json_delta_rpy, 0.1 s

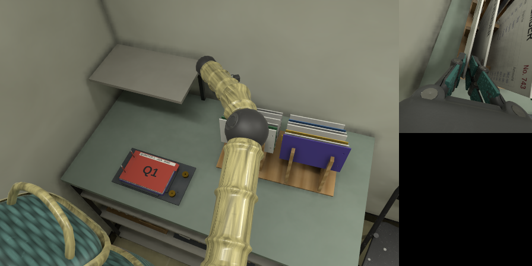R 943 15 154, 3 -53 -85, -100 -6 0, 12. Base. Camera 91 -293 1213, 51 31 -80, 39 -92 -11

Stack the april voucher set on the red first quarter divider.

{"arm": {"grip": 0.00}}
